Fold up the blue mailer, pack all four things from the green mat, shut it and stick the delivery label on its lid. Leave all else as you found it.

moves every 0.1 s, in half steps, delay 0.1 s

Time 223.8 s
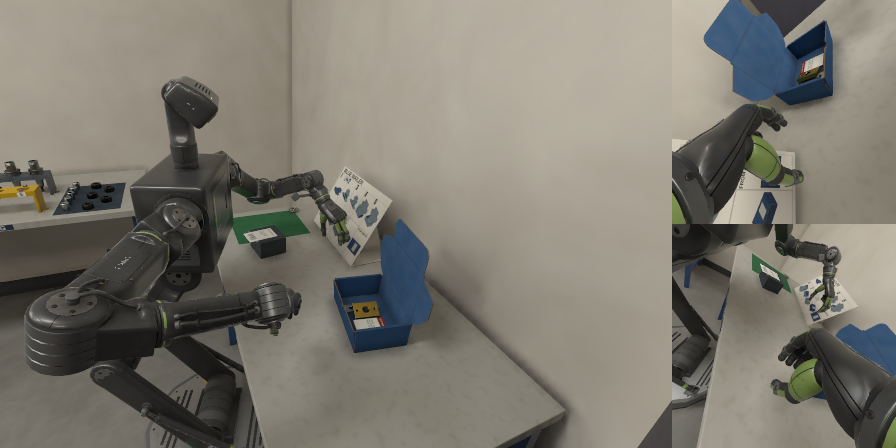C527 R473654412500598517502483598031t515524624i521570625m504570625r488570622l472572609e417592337 L502661537511599502424507564076t515499624i524408626m506408626r490460566l478461559e419641591

L458498586499464503500e415462531
L459500585499464503500e418470518
L459500585499464503500e421486503
L459502585499462503500
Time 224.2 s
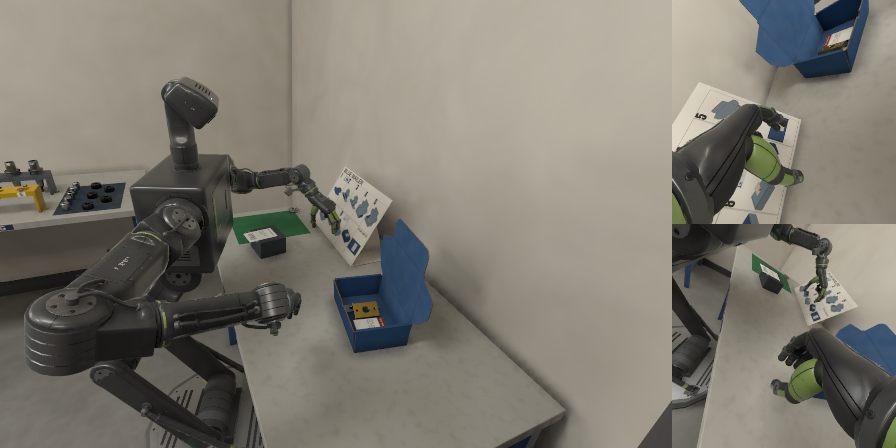C527 R472654412500598517502483598031t515524624i521570625m504570625r488570622l472572609e417592337 L494661555509600502409507541076t515499624i524408626m506408626r490460566l478461559e400635595

L460502587499462503500
L460502587499464503500
L460502587499462503500
L460502587499462503500
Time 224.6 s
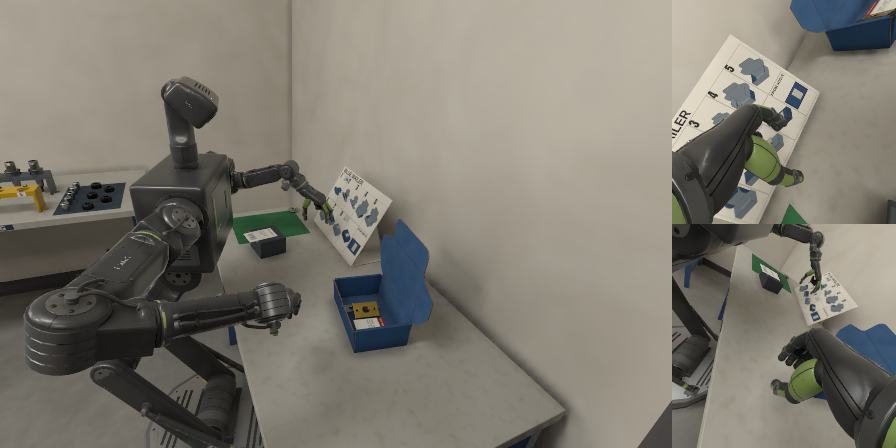C527 R472654412500598517502483598031t515524624i521570625m504570625r488570622l472572609e417592337 L485661574507600503401507515076t515499624i524408626m506408626r490460566l478461559e387640590

L460502587499462503500
L460502587499462503500
L459502585497464504500
L459504585497464504500
